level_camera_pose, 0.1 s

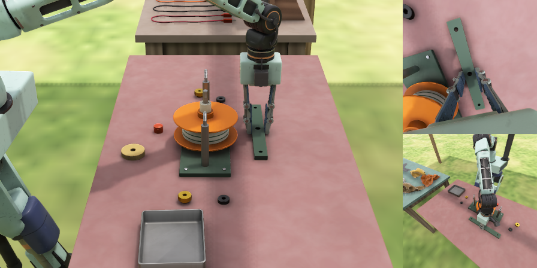R 136 780 1386, 0 100 -1, 100 0 -2, 30. Base. Camera 805, 0 50 86, 100 1 0
R534695597500600499600500498030 B500500500

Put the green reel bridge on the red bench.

R534695597500600499600500498048
